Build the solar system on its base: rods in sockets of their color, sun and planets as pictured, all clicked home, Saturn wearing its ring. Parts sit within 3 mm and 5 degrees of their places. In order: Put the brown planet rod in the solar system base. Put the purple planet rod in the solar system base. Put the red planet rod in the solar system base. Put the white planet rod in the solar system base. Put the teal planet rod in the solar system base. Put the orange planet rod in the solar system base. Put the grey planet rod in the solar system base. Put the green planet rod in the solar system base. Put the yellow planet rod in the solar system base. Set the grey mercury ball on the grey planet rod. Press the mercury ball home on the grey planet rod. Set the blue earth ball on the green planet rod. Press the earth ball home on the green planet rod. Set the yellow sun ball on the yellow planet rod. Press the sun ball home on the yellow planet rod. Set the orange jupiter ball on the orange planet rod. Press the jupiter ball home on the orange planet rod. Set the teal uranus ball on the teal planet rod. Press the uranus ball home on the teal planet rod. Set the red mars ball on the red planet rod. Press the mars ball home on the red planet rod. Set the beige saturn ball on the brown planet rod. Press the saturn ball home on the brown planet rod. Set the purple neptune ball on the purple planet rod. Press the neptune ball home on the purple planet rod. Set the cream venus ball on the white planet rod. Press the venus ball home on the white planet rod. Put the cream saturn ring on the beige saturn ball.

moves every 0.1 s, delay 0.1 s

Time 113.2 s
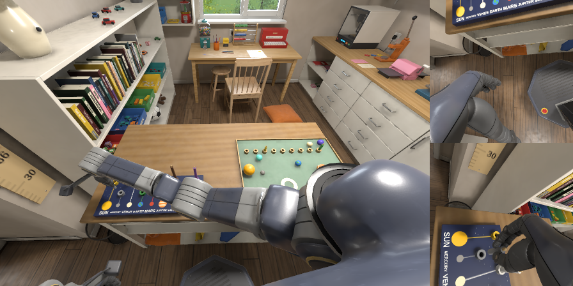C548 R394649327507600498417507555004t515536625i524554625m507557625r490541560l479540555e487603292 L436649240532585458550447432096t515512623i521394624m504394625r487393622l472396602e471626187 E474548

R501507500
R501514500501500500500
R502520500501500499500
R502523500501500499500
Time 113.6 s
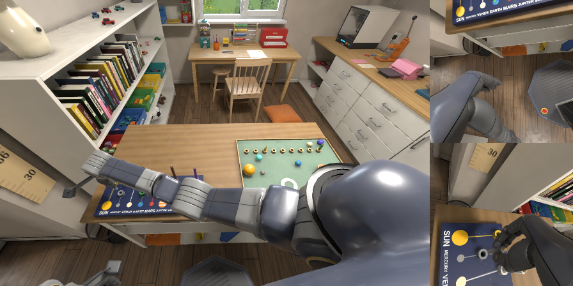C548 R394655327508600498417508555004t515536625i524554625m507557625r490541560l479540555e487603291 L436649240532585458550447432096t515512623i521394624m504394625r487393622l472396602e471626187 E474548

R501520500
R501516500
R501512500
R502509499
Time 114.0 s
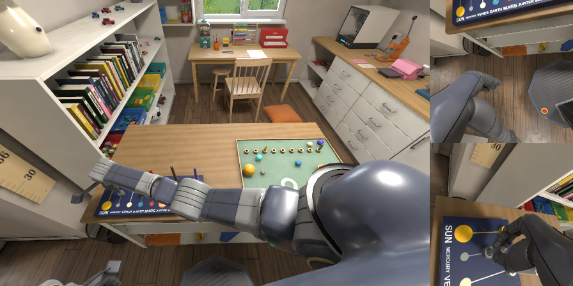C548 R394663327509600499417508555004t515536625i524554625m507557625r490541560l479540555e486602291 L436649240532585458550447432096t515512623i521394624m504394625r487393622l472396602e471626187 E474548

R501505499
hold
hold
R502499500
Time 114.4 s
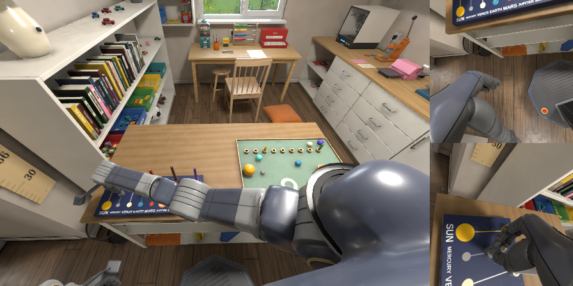C548 R394665327509600499417508555004t515536625i524554625m506557625r490541560l479540555e486602290 L436649240532585458550447432096t515512623i521394624m504394625r487393622l472396602e471626187 E474548

hold
hold
Rt501504499i500499500m500498500
Rt500501500m500499500
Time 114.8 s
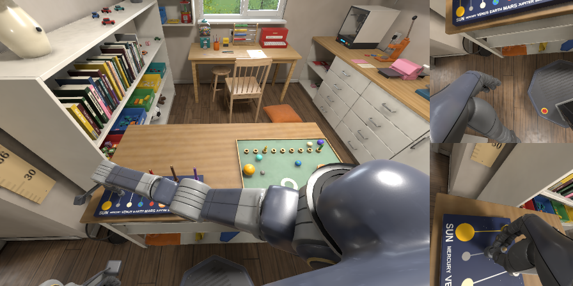C548 R394665327509600499417508555004t515536625i524554625m507557626r490541560l479540555e486602290 L436649240532585458550447432096t515512623i521394624m504394625r487393622l472396602e471626187 E474548

Rt500499500i500501500m500501500
Rt500498500i500502500m500502500
Rt500497500i500504500m500504500
Rt500496500i500505500m500505500
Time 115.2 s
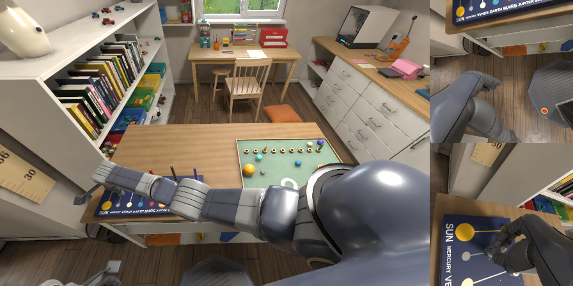C548 R394665327509600499417508555009t515534625i524557625m507559626r490541560l479540555e486602290 L436649240532585458550447432096t515512623i521394624m504394625r487393622l472396602e471626187 E474548

Rt500492500i500510500m500508500r500500502l500500502
Rt500494500l500499504
hold
Ri499502500r500500502
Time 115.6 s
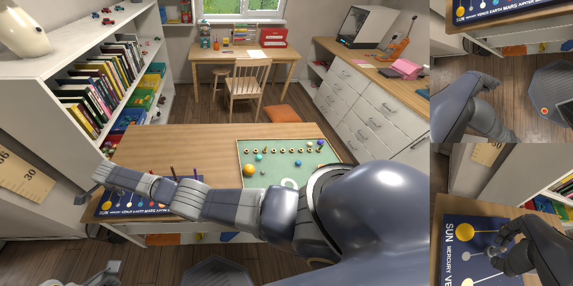C548 R394665327509600499417508555024t515527625i524566625m507567626r490541562l478539558e486602290 L436649240532585458550447432096t515512623i521394624m504394625r487393622l472396602e471626187 E474548

Rr500500502l501500502
Rr500500502
R501498499r500500502
R501490499
R501480500
R502466500
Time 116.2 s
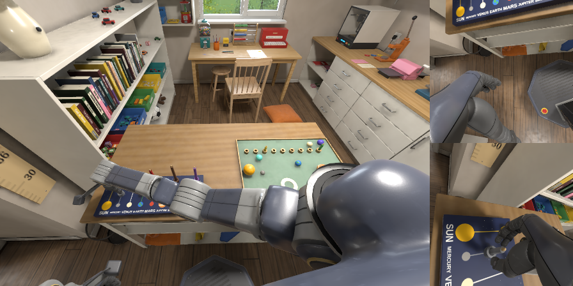C548 R394662327508600499417508555025t515527625i523567625m507567626r490541565l479539560e487602291 L436649240532585458550447432096t515512623i521394624m504394625r487393622l472396602e471626187 E474548

R502454500
R502449500
R502450499
R501461499
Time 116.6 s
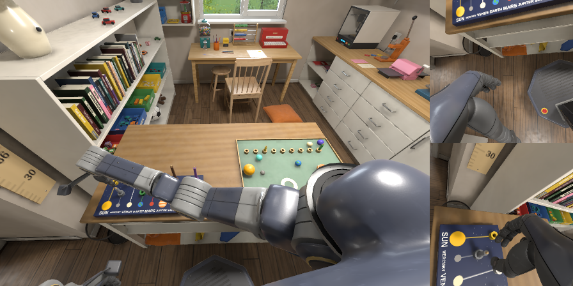C548 R394642327508600499417507555025t515527625i523567625m507567626r490541565l479539560e486601292 L436649240532585458550447432096t515512623i521394624m504394625r487393622l472396602e471626187 E474548

R501475499
R501488499
hold
hold
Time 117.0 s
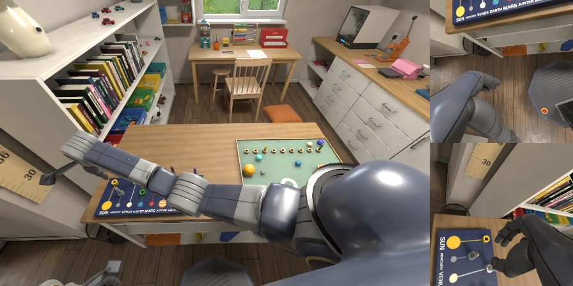C548 R394633327509600499417508555025t515527625i523567625m507567626r490541565l479539560e485598293 L436649240532585458550447432096t515512623i521394624m504394625r487393622l472396602e471626187 E474548

hold
B500499500
B496491500
R502499500 B490477500
B485465500
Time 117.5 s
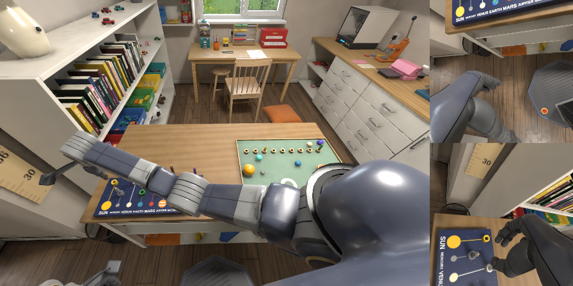C548 R396633327509600499417508555025t515527625i523567625m507567626r490541565l479539560e490599293 L438649240532585458550447432096t515512623i521394624m504394625r487393622l472396602e476626187 E474548

B483459499
B484461499
B488472500
B495488500
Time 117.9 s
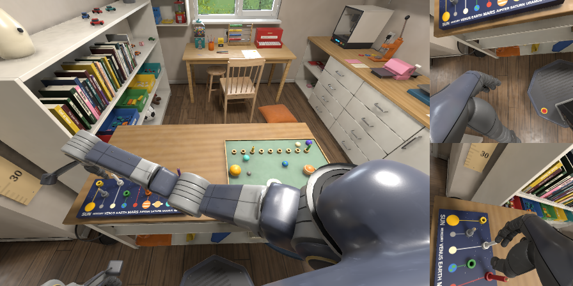C549 R401634326508600499417507555025t515527625i523567625m507567626r490541565l479539560e491600291 L442650238531585457551447432096t515512623i521394624m504394625r487393622l472396602e477627185 E474548

hold
hold
hold
hold
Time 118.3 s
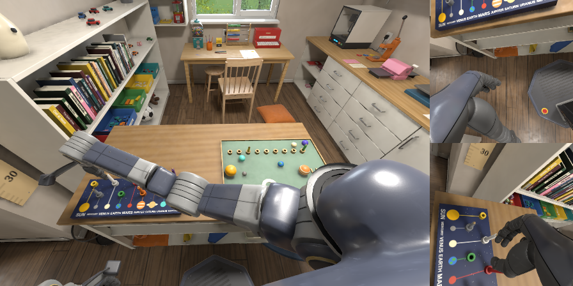C548 R392632330509600499418508556025t515527625i523567625m507567626r490541565l479539560e484597294 L433648242532585457549447431096t515512623i521394624m504394625r487393622l472396602e468625189 E474548

hold
hold
hold
hold
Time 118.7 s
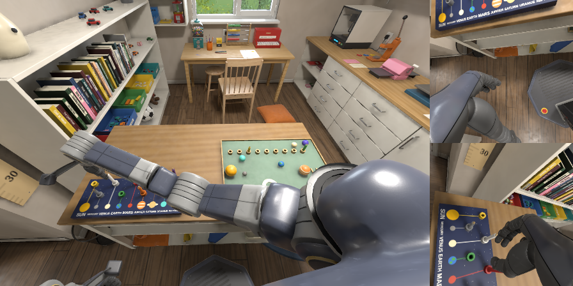C548 R395631330508600499418508556025t515527625i523567625m507567626r490541565l479539560e485597294 L435647242531585457550447431096t515512623i521394624m504394625r487393622l472396602e469625189 E474548

hold
R510500501500502500500t500499500i500501500m500501500
R522500502500504500500
R536501505500506501500
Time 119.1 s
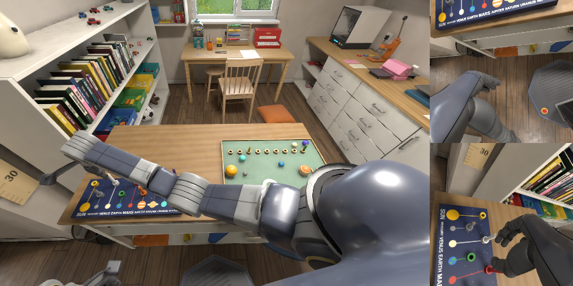C548 R398632330509600499419508558026t514526625i523567625m507567626r490541565l479539560e488601294 L435648242531585457549447431096t515512623i521394624m504394625r487393622l472396602e470625189 E474548

R547503507501509501500
R552504508501510500500
R553503508500510499500
R554504508500510499500
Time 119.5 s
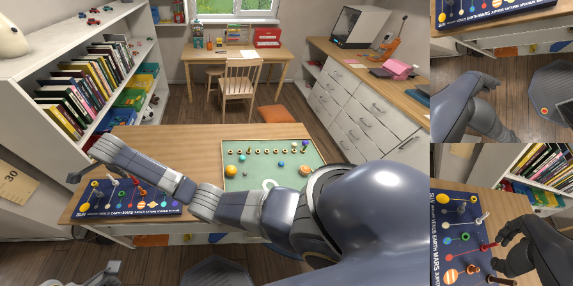C548 R417633333507600499427506568027t514526625i523567625m507568626r490541565l479539560e501615293 L435648242531585457549447431096t515512623i521394624m504394625r487393622l472396602e469625189 E474548

R554504508500511500500
R554504508500511500500
R554504508500510500500
R554504508501510500500
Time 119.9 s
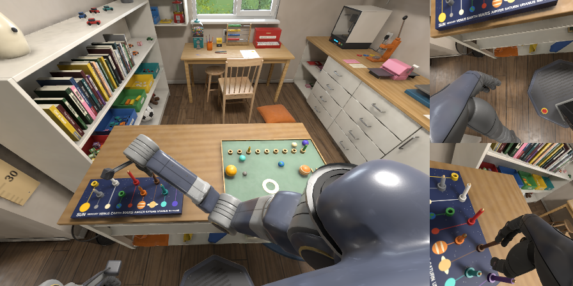C548 R441635337506600498439505579027t514526625i523568625m507568626r490541565l479539560e515625288 L435648242531585457549447431096t515512623i521394624m504394625r487393622l472396602e469625189 E474548

R554504508501510499500
R553504508500510499500
R553504508500511500500
R553503509500511500500
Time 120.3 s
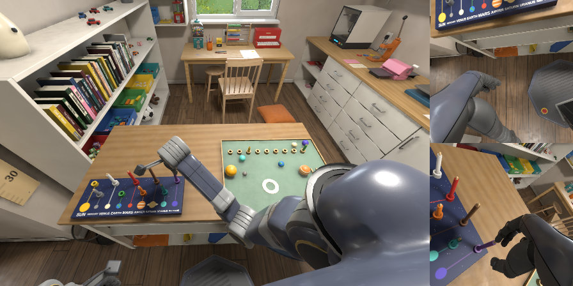C548 R464637340505600498452505588027t514526625i523568625m507568626r490541565l479539560e527631281 L435648242531585457549447431096t515512623i521394624m504394625r487393622l472396602e469625189 E474548

R553503510500510500500
R552504510501510500500
R552504511501510499500
R552504512500510499500
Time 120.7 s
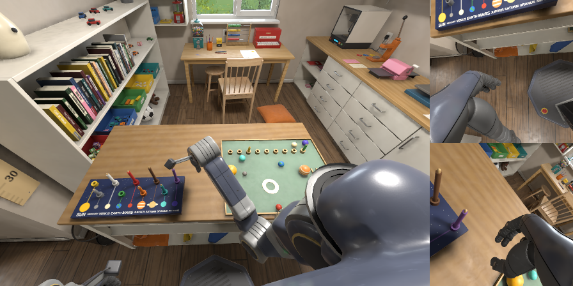C548 R488639345504600498467504594027t514526625i523568625m507568626r490541565l479539560e536633274 L435648242531585457549447431096t515512623i521394624m504394625r487393622l472396602e469625189 E474548

R551504512500511500500
R551503512501511500500
R551503513501510500500
R551504514501510500500
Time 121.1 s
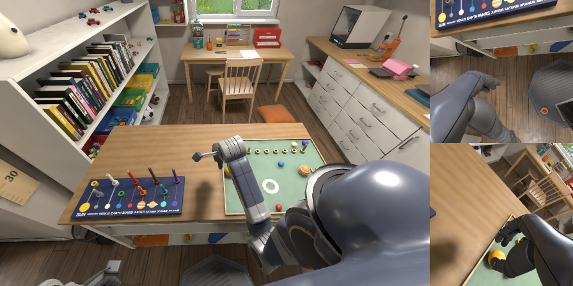C548 R511641351504600497483503599027t514526625i523568625m507568626r490541565l479539560e539634269 L435648242531585457549447431096t515512623i521394624m504394625r487393622l472396602e469625189 E474548

R551504514501510500500
R551504515500510500500
R551504515500511500500
R550503516501511500500
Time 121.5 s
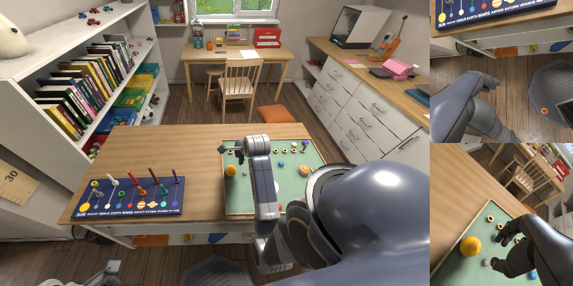C548 R534643357503600497499503600027t514526625i523568625m507568626r490541565l479539560e539634270 L435648242531585457550447431096t515512623i521394624m504394625r487393622l472396602e469625189 E474548

R550503517501510500500
R550504517501510500500
R549503518501511500500
R549503518501511500500
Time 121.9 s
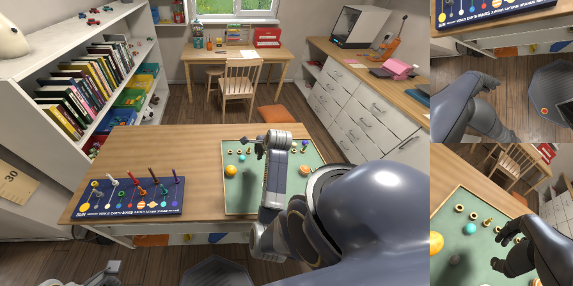C548 R556645365502600498515502599027t514526625i523568625m507568626r490541565l479539560e538633278 L435648242531585457550447431096t515512623i521394624m504394625r487393622l472396602e469625189 E474548

R549503519501510499500
R549503519501510499500
R549503520501510500500
R548503520501510500500
